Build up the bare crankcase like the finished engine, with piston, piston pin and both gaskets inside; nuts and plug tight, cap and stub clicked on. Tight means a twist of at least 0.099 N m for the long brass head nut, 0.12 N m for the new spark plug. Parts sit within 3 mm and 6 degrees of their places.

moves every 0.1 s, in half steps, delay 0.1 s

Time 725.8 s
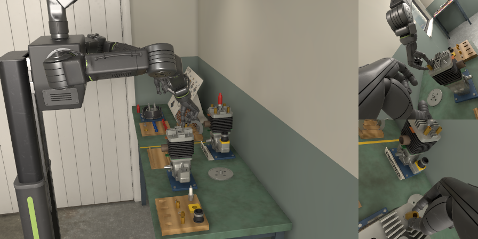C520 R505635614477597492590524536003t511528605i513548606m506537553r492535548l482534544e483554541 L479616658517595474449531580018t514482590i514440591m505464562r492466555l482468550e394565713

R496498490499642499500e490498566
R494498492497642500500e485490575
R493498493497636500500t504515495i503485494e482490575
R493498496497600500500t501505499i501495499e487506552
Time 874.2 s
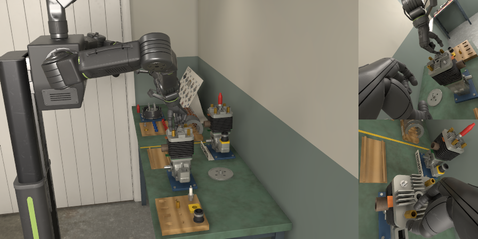C520 R492633595491597477535525590011t512523604i513556605m505537560r492534554l482532548e481546521 L479616658517595474449531580018t514482590i514440591m505464562r492466555l482468550e394564713

R494498497513362501500l500500501
R494504494513362501500m500500501l500500501
R493510493508362503500t500501500i500499500e509572523
R493512496504378501500t500505500i500495500
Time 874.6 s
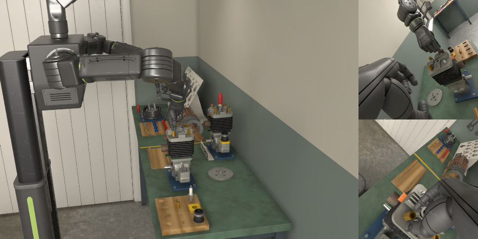C520 R492633595508598482458520589011t512523604i513556605m505537562r492534555l482532549e482559518 L479616658517595474449531580018t514482590i514440591m505464562r492466555l482468550e394564713

R493510499501400501500
R496506499501436501500t501505500i501494500
R497504497500466500500t501500500i501494500
Ri500494500
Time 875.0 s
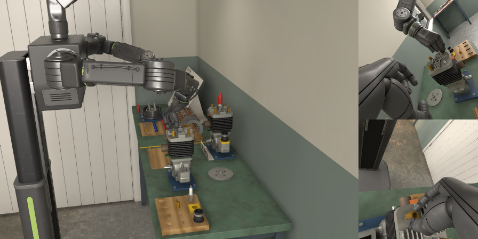C520 R491635596514598490417518554005t513526605i513551606m505537562r492534555l482532550e483564524 L479616658517595474449531580018t514482590i514440591m505464562r492466555l482468550e394564713

Rt500502500i500496500
Rt500510497i501493497m500500499r500500499
R500500497500502500500t501517495i502487494m500500497r500500498l500501498
R501500499500534500500t502520493i503483492l501500498
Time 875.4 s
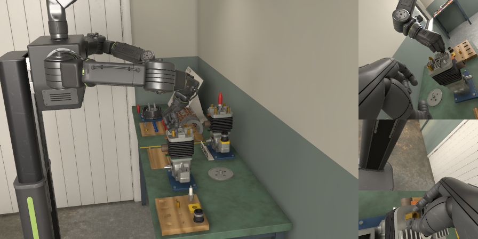C520 R491635596515598490416518551004t512526605i513548606m505537562r492534555l482532550e483564524 L479616658517595474449531580018t514482590i514440591m505464562r492466555l482468550e394564713

R501498499500578500500m500500497r500500497l501501498e496480467
R501498499501614499500i503483492m500500497l501501498 Le501506499
R504498499501630499500r500500498l500500498
R504498499503630500500i502482492m500500497r500500498l500500498e493442476
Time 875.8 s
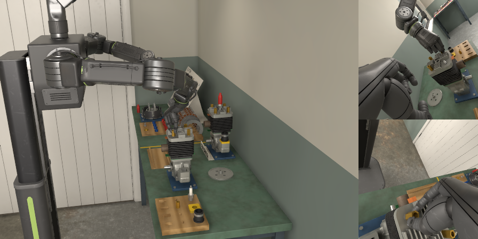C520 R492635596510598484447519583002t511528604i517548605m505537558r492534552l483534547e482559518 L479616658517595474449531580018t514482590i514440591m505464562r492466555l482468550e394565713

R501498499503626500500
R500498497503620500500t509516494m500500498r500500498l500500498e494450494
R501498496503620500500m500500498r500500498e496500482
R504498496504622499500
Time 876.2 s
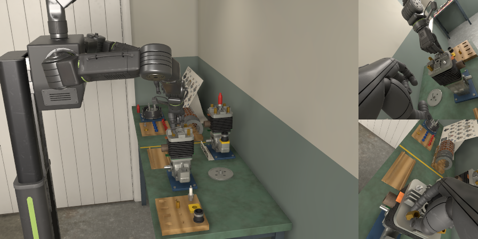C520 R492636596496598482518518597001t509529604i515548605m505537555r492534550l482533545e481551516 L479616658517595474449531580018t514482590i514440591m505464562r492466555l482468550e394565713

R504498493503630497500
R501498493501634496500t507517494m500501499r500501499l500501499
R499498493500636497500e511524540
R497498494500636497500e513498569
